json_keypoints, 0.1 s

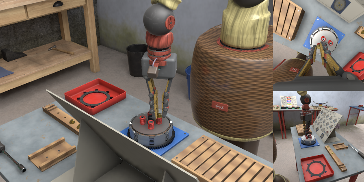R 458 -92 97, 0 0 -100, 37 -93 0, 16. Camera 1154 331 620, -71 -51 -49, -57 82 -3
{"arm": {"points": [458.0, -92.6, 217.0, 450.9, -75.6, 97.1, 464.3, -108.8, 96.9]}}

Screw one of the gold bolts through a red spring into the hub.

{"arm": {"points": [458.7, -93.0, 218.5, 449.4, -76.8, 98.6, 466.7, -108.7, 98.4]}}
